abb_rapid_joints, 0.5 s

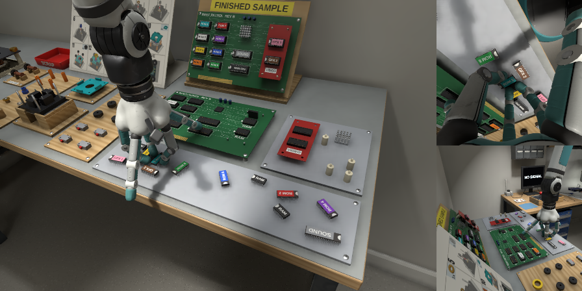R joints -25 44 119 0 17 -85, 449 179 16, 0 0 -100, -33 94 0, 23, tips 0 -19 146, 113 -36 129, 11 16 147, -12 16 147, -113 -37 129. Torso joints 807. Camera 269 -257 406, 48 60 -64, 74 -67 -7
MoveAbsJ [-24.7,43.9,119.4,0.0,16.8,-84.6], vmax, fine, tool0;
g_MoveTo 22.8;
Set_thumb [0.0,-18.8,146.4];
Set_index [112.7,-36.5,129.2];
Set_middle [11.3,16.1,146.9];
Set_ring [-11.6,15.9,146.7];
Set_little [-112.9,-37.0,129.1];
Set_torso [806.5];

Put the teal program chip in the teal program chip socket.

MoveAbsJ [-24.6,44.3,119.2,0.0,16.5,-84.7], vmax, fine, tool0;
g_MoveTo 14.2;
Set_thumb [0.0,-14.8,146.4];
Set_index [113.0,-36.5,128.9];
Set_middle [8.1,11.9,146.7];
Set_ring [-8.5,11.9,146.6];
Set_little [-112.8,-37.1,129.2];
